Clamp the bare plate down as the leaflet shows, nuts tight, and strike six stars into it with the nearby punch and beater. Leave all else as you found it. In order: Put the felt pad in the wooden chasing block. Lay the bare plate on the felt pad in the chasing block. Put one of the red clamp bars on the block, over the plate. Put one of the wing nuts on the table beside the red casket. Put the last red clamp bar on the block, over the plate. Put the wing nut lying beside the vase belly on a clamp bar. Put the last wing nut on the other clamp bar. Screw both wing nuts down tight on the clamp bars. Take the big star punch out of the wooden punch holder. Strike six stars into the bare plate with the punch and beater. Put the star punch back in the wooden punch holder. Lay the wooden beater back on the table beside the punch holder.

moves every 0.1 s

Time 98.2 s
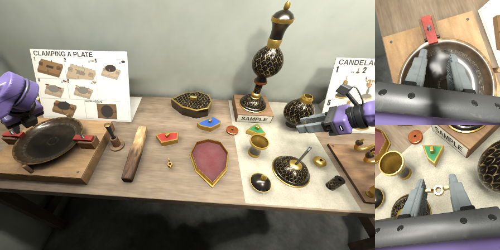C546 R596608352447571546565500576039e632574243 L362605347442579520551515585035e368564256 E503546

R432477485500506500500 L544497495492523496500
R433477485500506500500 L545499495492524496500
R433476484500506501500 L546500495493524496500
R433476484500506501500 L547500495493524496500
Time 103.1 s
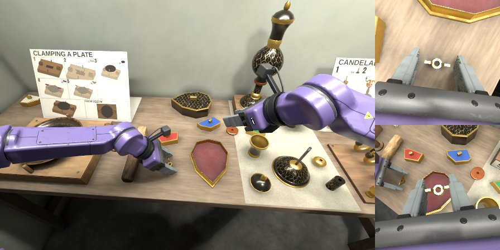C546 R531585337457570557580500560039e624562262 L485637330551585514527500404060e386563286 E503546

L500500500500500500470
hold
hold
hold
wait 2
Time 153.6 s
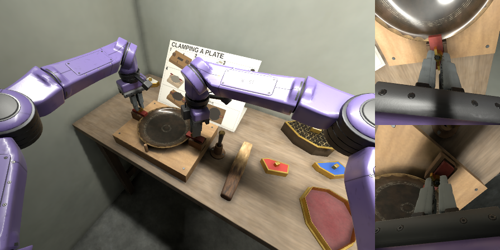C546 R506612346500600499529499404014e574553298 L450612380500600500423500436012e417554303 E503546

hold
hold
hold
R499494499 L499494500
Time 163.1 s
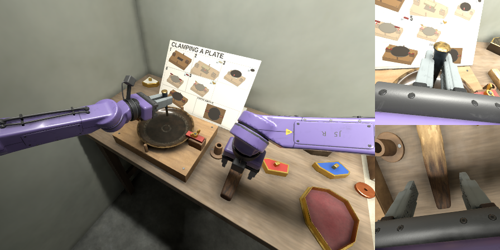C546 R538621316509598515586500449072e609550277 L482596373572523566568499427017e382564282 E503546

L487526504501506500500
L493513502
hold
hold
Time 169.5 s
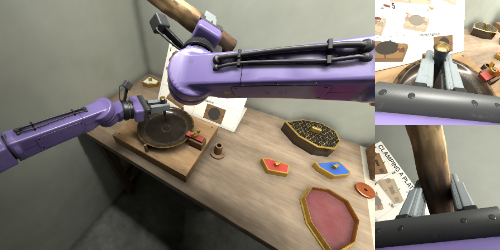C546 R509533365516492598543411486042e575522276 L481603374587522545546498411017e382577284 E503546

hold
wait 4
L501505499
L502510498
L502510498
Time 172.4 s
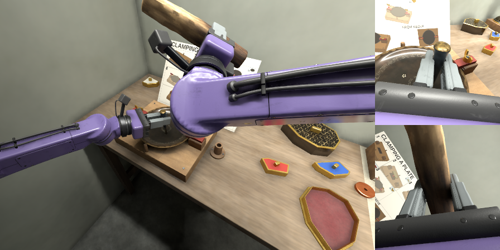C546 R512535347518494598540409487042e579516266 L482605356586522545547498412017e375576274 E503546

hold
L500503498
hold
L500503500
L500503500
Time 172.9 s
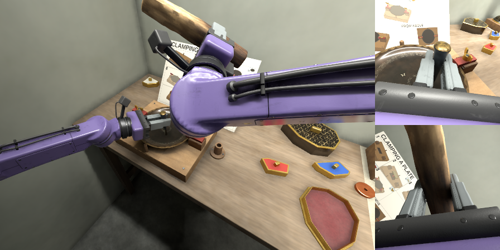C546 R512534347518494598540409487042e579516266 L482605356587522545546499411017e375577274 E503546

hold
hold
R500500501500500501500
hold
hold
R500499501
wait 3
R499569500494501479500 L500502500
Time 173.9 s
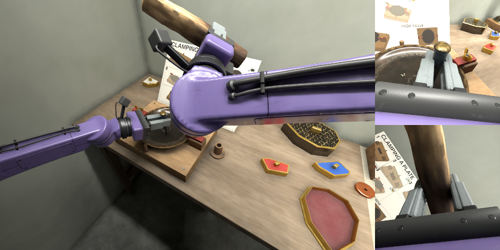C546 R512535347518494598540409487042e579516266 L482605356587522545546499411017e375577274 E503546

R498640499487501457500
R499705499479501436500
R501703499479501435500
R502589498490500471500
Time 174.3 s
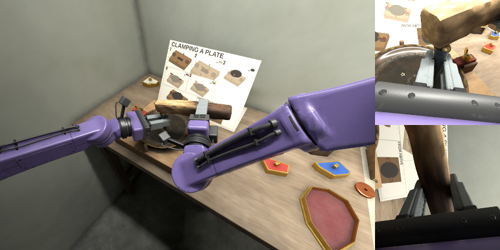C546 R512590348519500598482402504047e556521277 L482605356587522545547498412017e375577274 E503546

R501453497504500515500 L500501500
R500361497511498540490 L502495500
R499330499515499550490 L501491501
R490352504514499544490 L487491507
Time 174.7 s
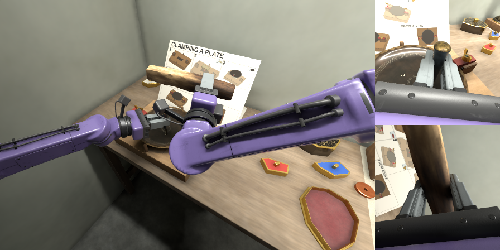C546 R511556347518497598519402493042e567517271 L482604356587522545546499411017e375576274 E503546

R478389510511499533490 L473494514
R476434511507499520490 L471504514500500500500
L480510510
L493510503
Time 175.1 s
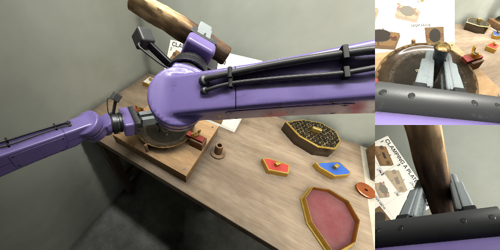C546 R506535350519494598541410487041e573516268 L475605360587522545546498411017e375576272 E503546

L500505500
hold
hold
hold
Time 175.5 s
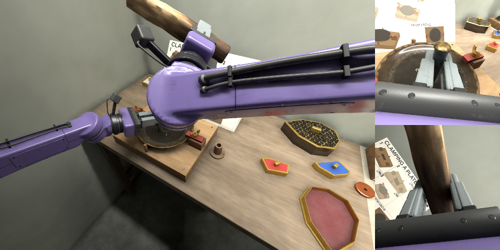C546 R505534350519494598541410486041e572516269 L475605360587522545546499411017e374577272 E503546

hold
hold
hold
hold
R498569501493501479500
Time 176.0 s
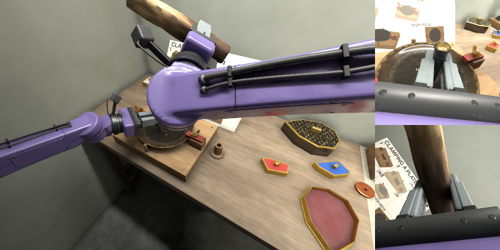C546 R505534350519493598541410486041e572516269 L475605360587522545546499411017e374577272 E503546

R498639501486501457500
R499705501479501437500e415534544
R502703500479500436500
R502589498490500472500
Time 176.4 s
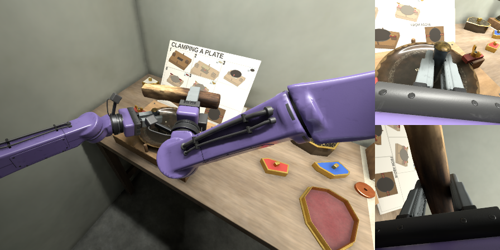C546 R505584351519501598489401503041e551524279 L475606360587522545546499411017e374577272 E503546

R501453497504499515500 L500501500
R499361497511498540490 L503496499
R501330501515499550490 L503492502
R501352514514499545490 L501491516e505499510
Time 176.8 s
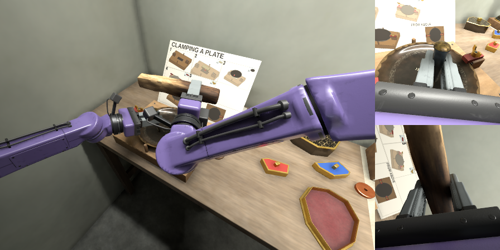C546 R505563351518498598514401495041e562519274 L475605360587522545546499411017e374576272 E503546

R499389528511500534490 L497494530
R499434529507500520490 L496503530
L497511520
L499511508
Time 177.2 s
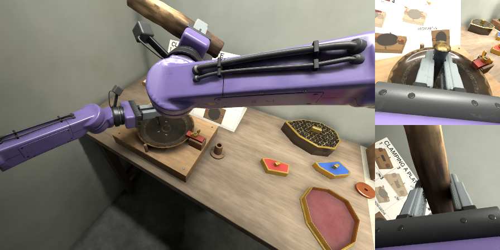C546 R505535358520494598542410487041e570519273 L474605368587523545546499411017e377577276 E503546

hold
hold
hold
hold
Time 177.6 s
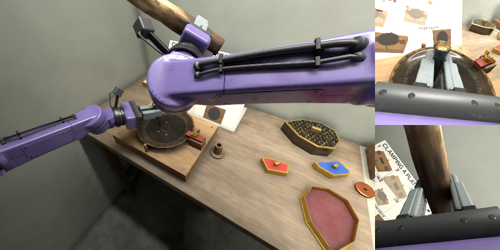C546 R505534358519494598543411486041e570519274 L474605369587522545546499411017e377578278 E503546

hold
R498569501493499479500 L500502499
R498641502486499457500
R498707503479499436500 L500501500
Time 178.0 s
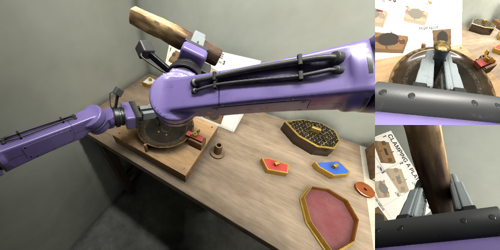C546 R504549359518496598527404491041e566520276 L474605369586522545546499411017e377578278 E503546

R501705501479500436500
R501590499490500472500
R501453497504500515500
R500361497511498541490 L502495499
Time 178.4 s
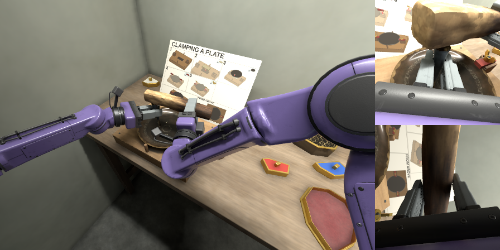C546 R504589359518500598489401502043e550529284 L474606368587522545546498411017e378578277 E503546

R507329499515499550490e579465466 L505491499
R532353500514499544490 L516490499
R554391502511500533490 L529492501
R554436503507500520490 L540497502
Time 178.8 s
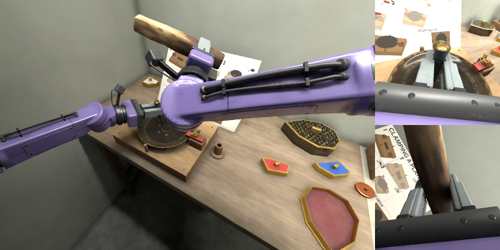C546 R510542359518495598536407489040e575520274 L478603369587522545546499411017e379576279 E503546

L544500503
L533506502
L516511501
L504511500
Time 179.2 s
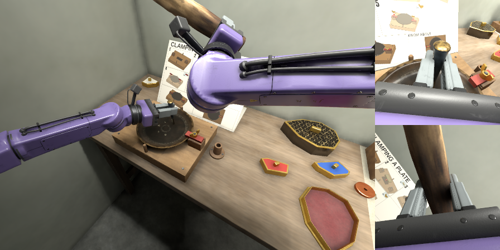C546 R519534360519494598544411486040e583521271 L488605369586523545546499411017e383576285 E503546

R499499499
hold
hold
hold
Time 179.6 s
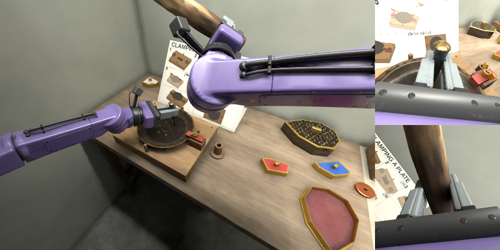C546 R519534360519493598544411486040e583521271 L489606370586522545546499411017e383577286 E503546

hold
hold
R499569501493500478500
R499639501486501456500 L500502500
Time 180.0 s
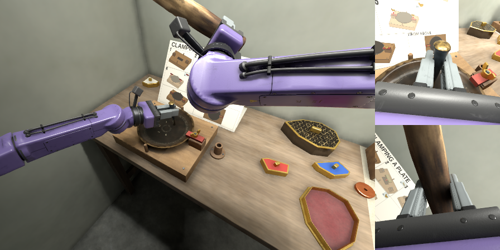C546 R519536360519494598541410486040e583521272 L489606370587522545546499411017e384577286 E503546

R499705501479501435500
R501703499479500435500
R502589498490500471500
R501453497504499515500 L499501500
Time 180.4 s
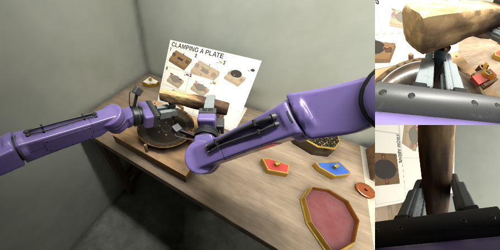C546 R519593360519500598483401503048e559529285 L489606369587522545547498412017e384577285 E503546

R500361497510498541460 L502495499
R502330495514498550490e579475454 L503491496
R505352481514499544490e560483459 L503491482
R505390467511500533490 L502494469
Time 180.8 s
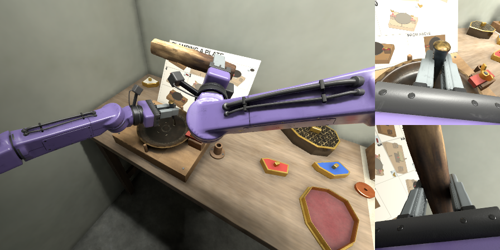C546 R519550359519497598528404492040e579521273 L489604368586523545546499411017e383575285 E503546

R503435468507500520490 L501503470
R502467478 L501509479
L501510492
hold
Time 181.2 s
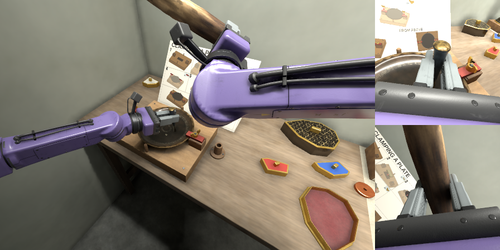C546 R520534351519494598544411486039e585519267 L490606361586522545546499411017e380576282 E503546

L500503501
hold
hold
R500500500501500501500
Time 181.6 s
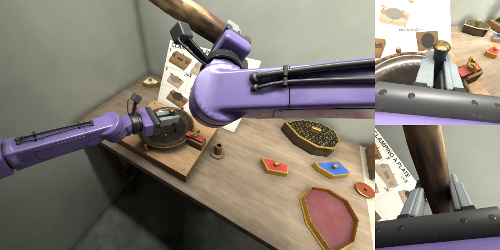C546 R520534351519494598544411486039e585519267 L490606361587522545546499411017e380577282 E503546

hold
hold
hold
R499570502493502478500 L502502500499500503500
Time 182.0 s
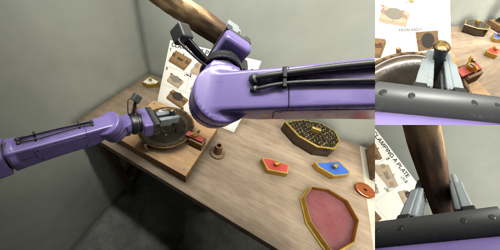C546 R520534351519494598544411486039e585519267 L490606361587522545546499411017e380577282 E503546

R500641504485503456500 L503502501498500505500
R501706504478503436500
R503702502479502436500
R503589498490501472500
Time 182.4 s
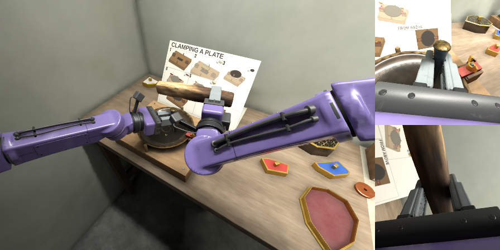C546 R520584353521500598491400502039e563523279 L490606361586526545546499411017e381572283 E503546

R501455497504500514500
R500375496510499537490
R502359497513499541490
R503398498510499530490
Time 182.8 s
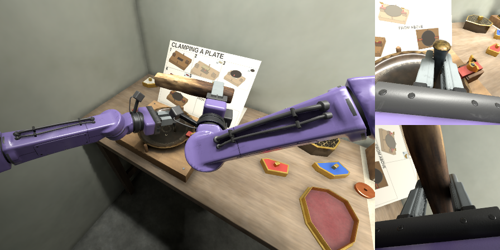C546 R520566352522498598513401496040e573519273 L490606361585526545546500411017e381572283 E503546

R501444499506499516490
R500478500503499506490
hold
R500497500501500501500
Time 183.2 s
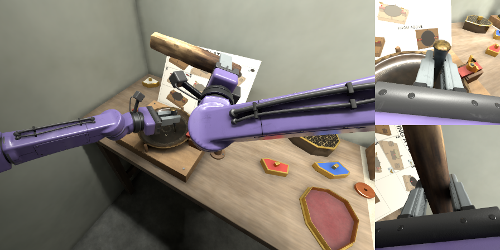C546 R521552351521496598526404491039e580518269 L491606361586526544546499411017e382572283 E503546

hold
hold
hold
hold
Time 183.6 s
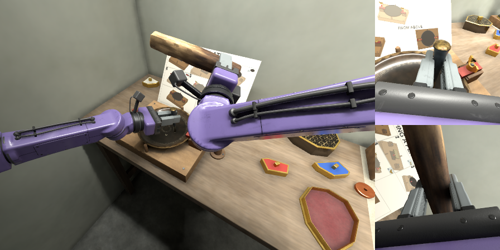C546 R521552352521497598526404491039e579518269 L491606361586526544546499411017e382572283 E503546

hold
L499489496499500501500
L498478489498500503500
L495475472496500507500e496452482
L492480455494501512500e497438472
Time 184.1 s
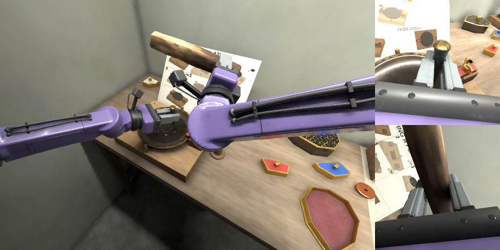C546 R521552351521497598526404491039e579518268 L490602358585529544546499411017e381565281 E503546

R501499498 L489488441492501515500e500429462
L487493437491501517500e506426456
L487496443492500516500e509434456
L488497453493499514500
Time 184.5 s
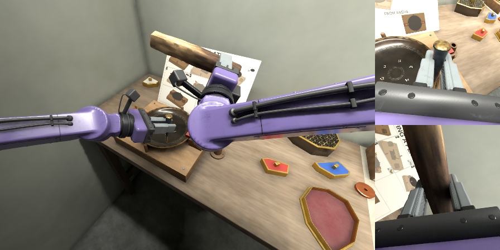C546 R521552352521497598526404491039e579518269 L486598340579546540546499411017e381543269 E503546

L492498469
L495499483497500505500
hold
hold
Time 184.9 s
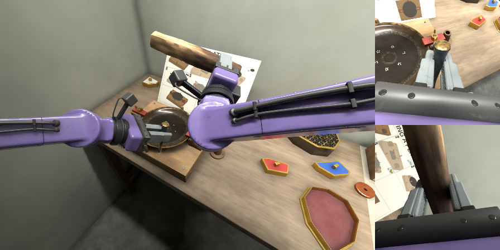C546 R521552352521497598526404491039e579518269 L484598332575554539546499411017e383535262 E503546

hold
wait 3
L500499499
hold
hold
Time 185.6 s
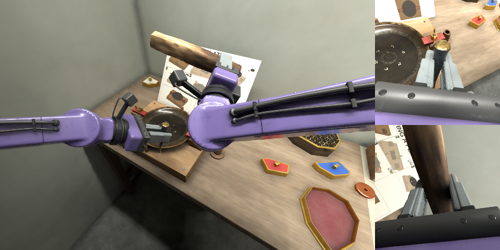C546 R521552352521497598526404491039e579518269 L484598332575554538546499411017e383535262 E503546

hold
R502507496498503505500
R504515493496506509500
R506524488494510514500
R508529486493512516500
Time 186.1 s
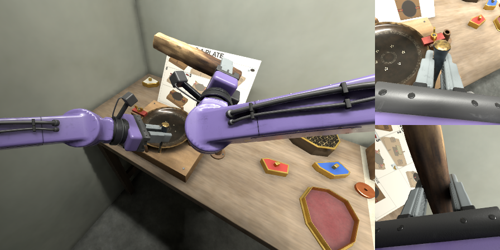C546 R522555350526502596532406493039e578518270 L484598332575554538546499411017e383535261 E503546

R508532484492514518500
R509534484491514518500
R508534483491514519500
R509535483491514518500
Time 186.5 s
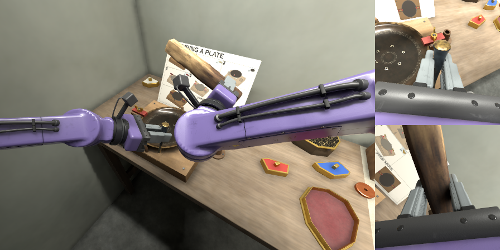C546 R524566345539517591549413495039e576520274 L484598332575554538546499411017e383535262 E503546

R508534483492514519500
R508534483491514518500
R507534482491514519500
R507534482491514518500
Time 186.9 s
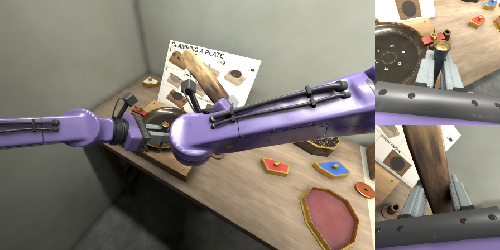C546 R527577340547534581564424495039e576524278 L484598332575554538546499411017e383535262 E503546

R507535482492514518500
R507534482492514518500
R507534482492514518500
R506534482491514518500
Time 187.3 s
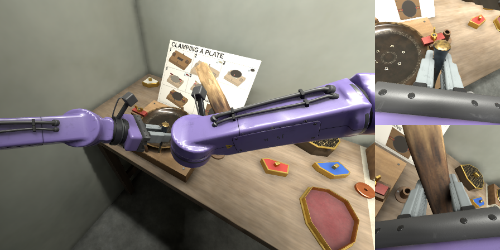C546 R529588334550551570577437490039e579530283 L484598332575554538546499411017e383535261 E503546

R506534482491514518500
R505534482491514518500
R505534482492514519500e520533514
R504533482492514519500e521536513
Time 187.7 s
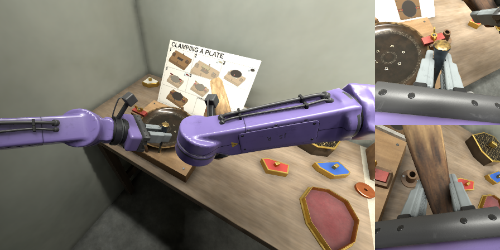C546 R531599329548567556586452483039e584538287 L484598332575554538546499411017e383535261 E503546

R504533482492514518500
R504533482491514518500
R504533481491514518500
R504533482492514518500
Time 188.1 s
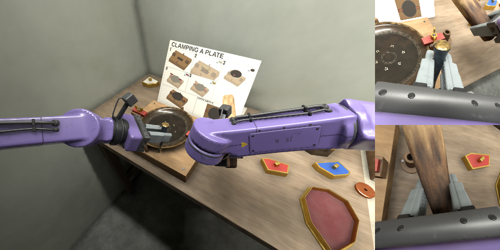C546 R532610323541581542591468473039e592550290 L484598332575554538546499411017e383535261 E503546

R504533482492514518500
R504533482492514518500
R503532482491514518500
R503532482491514518500
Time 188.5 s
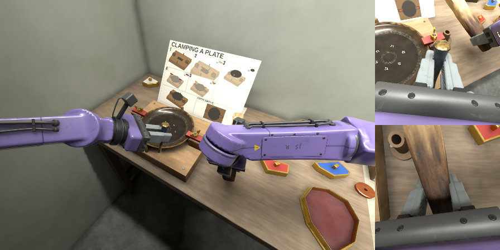C546 R533620317529592528591483462039e600563290 L484598332575554538546499411017e383535262 E503546

R502531482492514518500
R502530482492513517500
R502526484493512515500
R501521488494509512500
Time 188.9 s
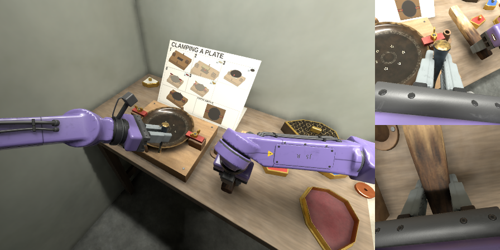C546 R534630312513598515586496450039e608575285 L484598332575554538546499411017e383535262 E503546

R501513492497506508500
hold
hold
R500499500501500499500
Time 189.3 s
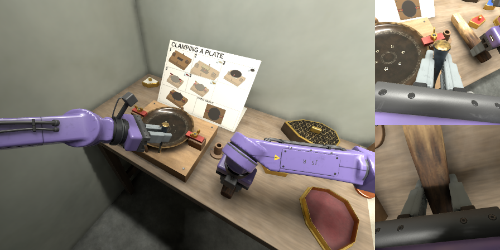C546 R534634310507599511584501445039e611579282 L484598332575554538546499411017e383535262 E503546

R500499500
hold
hold
R501504499498500500500
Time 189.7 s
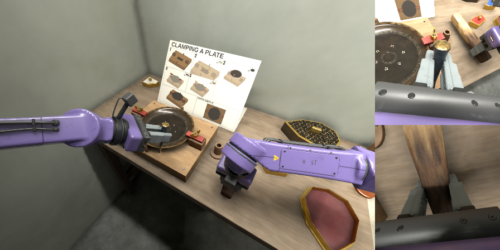C546 R534634310508599512584500445039e611579282 L484598332575554538546499411017e383535262 E503546

R501508499497499501500
R501512499496499501500
R501511500
hold
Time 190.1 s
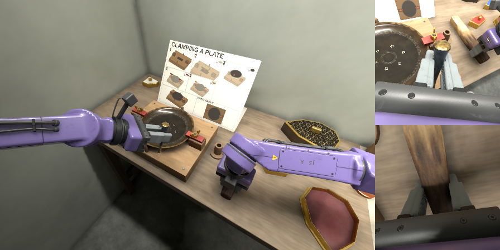C546 R534637310507599509584499446039e611581282 L484598332575554538546499411017e383535262 E503546

R500504499
hold
hold
R500499500501500500500
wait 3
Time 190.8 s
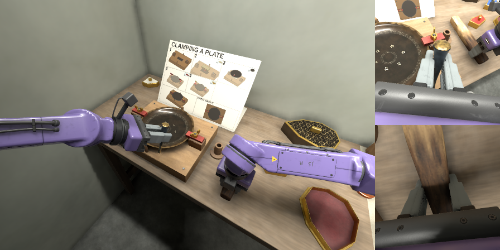C546 R534638310507599509584499446039e611581282 L484598332575554538546499411017e383535262 E503546

R500500500500500500527
hold
hold
hold
hold
